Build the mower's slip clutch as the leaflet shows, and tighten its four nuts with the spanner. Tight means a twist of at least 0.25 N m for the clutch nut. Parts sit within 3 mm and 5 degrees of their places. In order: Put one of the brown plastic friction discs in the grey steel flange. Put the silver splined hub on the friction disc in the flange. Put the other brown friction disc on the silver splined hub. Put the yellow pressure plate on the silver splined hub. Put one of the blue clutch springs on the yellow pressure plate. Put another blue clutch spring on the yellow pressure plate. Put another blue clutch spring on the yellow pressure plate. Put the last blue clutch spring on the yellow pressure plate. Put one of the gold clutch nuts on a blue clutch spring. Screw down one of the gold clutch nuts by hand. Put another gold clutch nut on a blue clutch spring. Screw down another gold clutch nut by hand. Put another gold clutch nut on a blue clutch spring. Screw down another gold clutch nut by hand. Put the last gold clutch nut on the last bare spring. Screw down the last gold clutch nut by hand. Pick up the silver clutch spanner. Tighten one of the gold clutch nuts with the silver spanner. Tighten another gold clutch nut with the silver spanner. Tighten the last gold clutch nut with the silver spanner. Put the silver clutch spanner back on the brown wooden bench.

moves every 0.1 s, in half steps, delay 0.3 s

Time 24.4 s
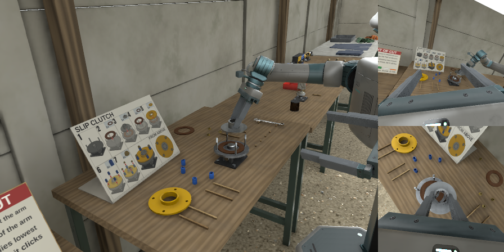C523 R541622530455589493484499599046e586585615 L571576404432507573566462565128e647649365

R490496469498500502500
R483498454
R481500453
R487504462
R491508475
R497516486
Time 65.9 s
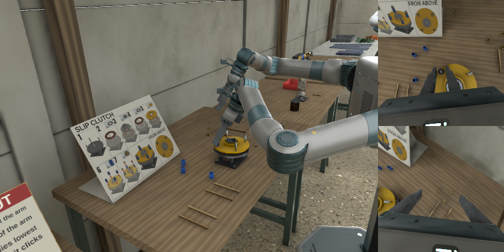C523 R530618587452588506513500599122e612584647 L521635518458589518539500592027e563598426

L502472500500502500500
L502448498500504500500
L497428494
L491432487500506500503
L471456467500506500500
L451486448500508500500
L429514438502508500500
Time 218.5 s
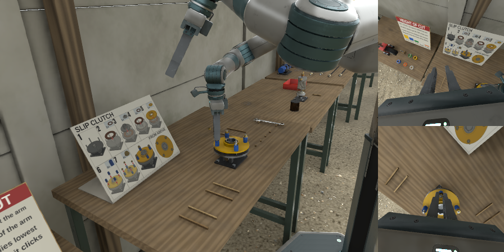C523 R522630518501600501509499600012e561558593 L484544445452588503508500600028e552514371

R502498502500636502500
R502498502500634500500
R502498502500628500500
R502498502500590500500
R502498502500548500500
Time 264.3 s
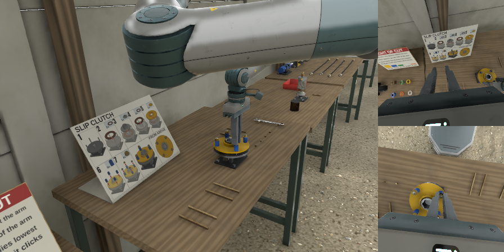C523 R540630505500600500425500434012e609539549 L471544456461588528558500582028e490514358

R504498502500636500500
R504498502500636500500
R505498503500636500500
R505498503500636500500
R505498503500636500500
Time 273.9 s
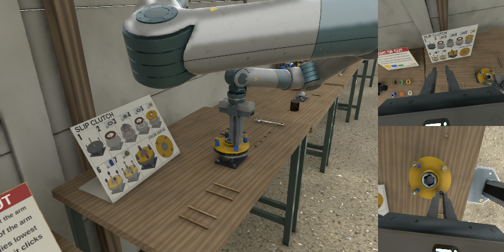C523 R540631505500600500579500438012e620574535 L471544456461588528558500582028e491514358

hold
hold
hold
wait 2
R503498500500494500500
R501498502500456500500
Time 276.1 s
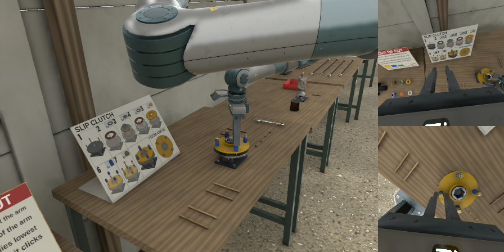C523 R540631505500600501481500598022e613552546 L471544456461588528558500582028e490514358

R502498499497364500500
R503498500499364498500
R503498500500366500500
R503498500500366500500
R503496500500364500500
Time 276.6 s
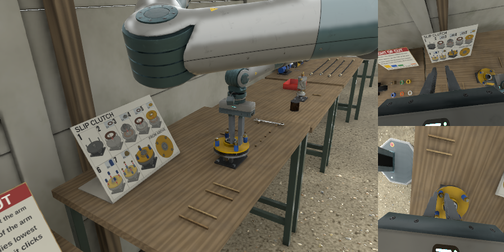C523 R540631505500600500411500546022e612546548 L471544456461588528558500582028e490514358

R502496499500364500500
R503498500500364500500
R502498499500364500500
R504498499500364500500
R503498500500372500500
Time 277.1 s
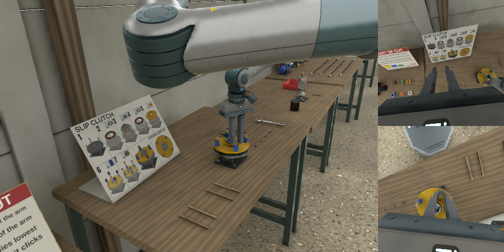C523 R540631505500600500419500441022e609539549 L471544456461588528558500582028e490514358

R504498499500410500500
R503498500500452500500
hold
hold
hold
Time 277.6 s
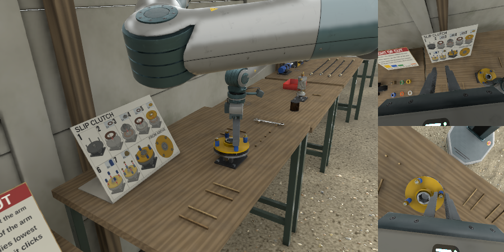C523 R540631505500600500485500401022e607534550 L471544456461588528558500582028e490514358

R503498500500502500487
hold
R503500500
hold
R503500500500506500500
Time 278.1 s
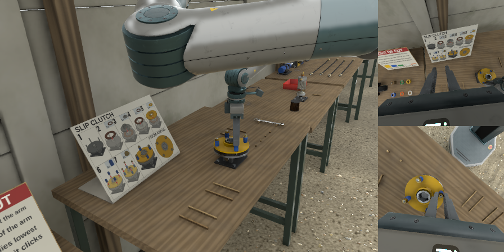C523 R540631505500600500486500401012e607534550 L471544456461588528558500582028e490514358

R503500500500544500496
R503500500500588500500
R503500500500620500500
R503500500500632500500
R503500500500636500500
R504500502500636500500
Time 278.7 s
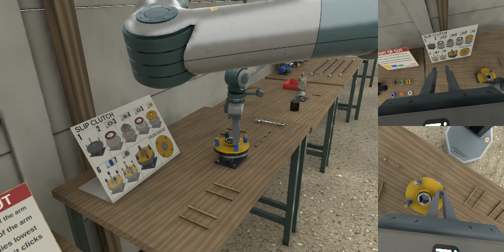C523 R540631505500600500457500410012e608537549 L471544456461588528558500582028e490514358

R504500502500636500500
R504500502500636500500
R504500502500636500500e509526495
R504500502501636502500
R504498502501636502500
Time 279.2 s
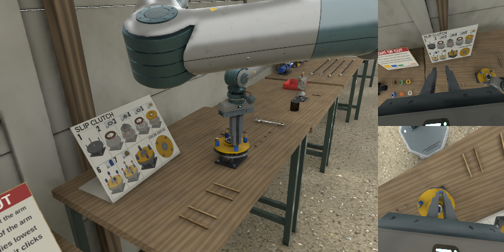C523 R540631505500600500401500487012e610543549 L471544456461588528558500582028e490514358

R504498502500636500500
R506498500500636500500
R506498500500636500500
R506498500500636500500
R506498500500636500500
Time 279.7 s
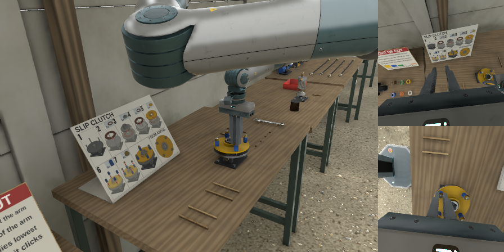C523 R540631505500600500429500570012e612548548 L471544456461588528558500582028e490514358

R506498500500636500500
R506498500500636500500
R506498500499636498500
R506498500499634498500
R506498500499634498500
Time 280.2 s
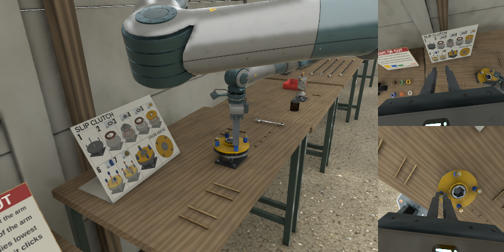C523 R540631505500600500531500595012e615557545 L471544456461588528558500582028e490514358

R506498500502636499500
R506498500502636499500
R506498500502636499500
R504498499500636500500
R504498499500628500500
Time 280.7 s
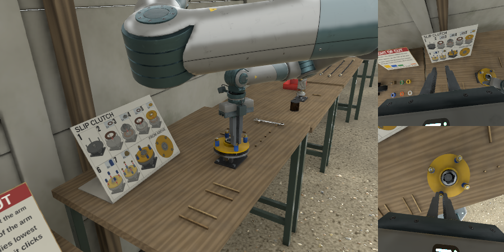C523 R540631505500600500597500524012e618566540 L471544456461588528558500582028e490514358

R504498499500590500500
R504498499500548500500
hold
hold
hold
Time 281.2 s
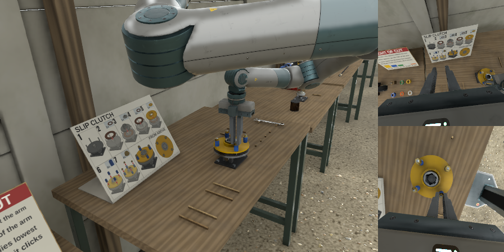C523 R540631505500600500581500441012e619573535 L471544456461588528558500582028e490514358

R504498499499498498510
hold
hold
hold
R503498500501492502500
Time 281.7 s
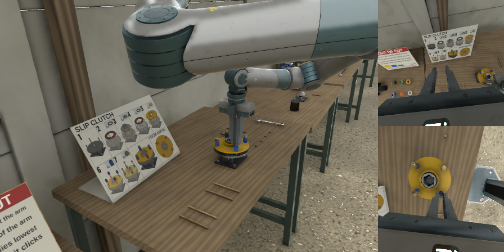C523 R540631505501600500579499438022e619573535 L471544456461588528558500582028e490514358

R503498500501458502500
R503498500498418501500
R501498502498388501500
R501498502500376500500
R504498502500372500500
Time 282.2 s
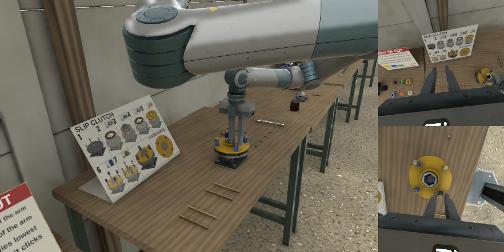C523 R540631505501600500590500456022e619572536 L471544456461588528558500582028e490514358

R503498500500372500500
R503498500498372501500
R503498500498372501500
R503498500500372500500
R503496500500372500500
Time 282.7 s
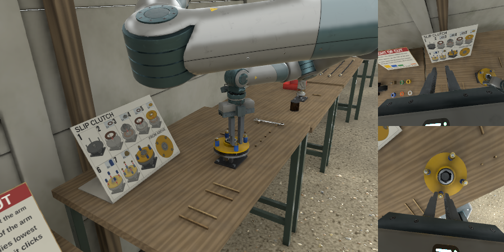C523 R540631505501600500593499538022e617564541 L471544456461588528558500582028e490514358

R503498500500372500500
R503498500499372498500
R503498500500372500500
R502498499500372500500
R503498500498372501500
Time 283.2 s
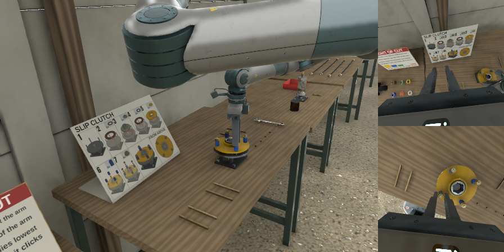C523 R540631505500600501514499599022e614555546 L471544456461588528558500582028e490514358

R503498497499372498500
R503498500499372498500
R503496500500372500500
R503498500498372501500
R503498500498372501500
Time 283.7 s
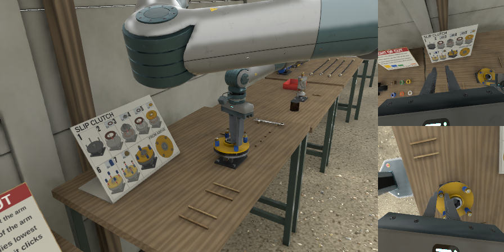C523 R540631505500600500427500569022e612548548 L471544456461588528558500582028e490514358

R504498499500372500500
R503496500500380500500
R502498499500414500500
R503498500
hold
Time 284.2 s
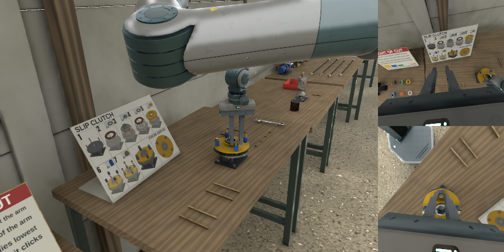C523 R540631505500600500402500481022e610541549 L471544456461588528558500582028e490514358

hold
R503498500500500500500
hold
R502498499500500500487
hold
R503500500
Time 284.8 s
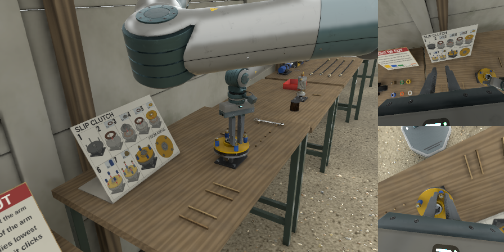C523 R540631505500600500407500462022e609540549 L471544456461588528558500582028e490514358

hold
R506500500500508500500
R506500500500546500496
R506500500500590500500
R506500500500622500500
R506500500500634500500
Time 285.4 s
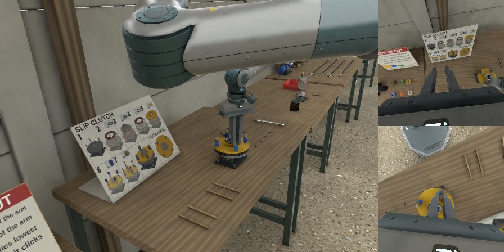C523 R540631505500600500406500465012e609541549 L471544456461588528558500582028e490514358

R506500500500638500500
R506500500500640500500
R506500500500640500500e508528491
R506498500500640500500
R506498500500640500500
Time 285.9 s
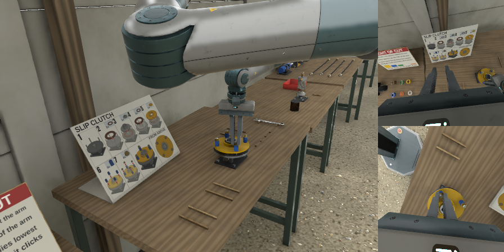C523 R540631505500600500414500550012e612547548 L471544456461588528558500582028e490514358

R506498500500640500500
R506498500500640500500
R506498500500640500500
R506498500500638500500
R506498500500638500500
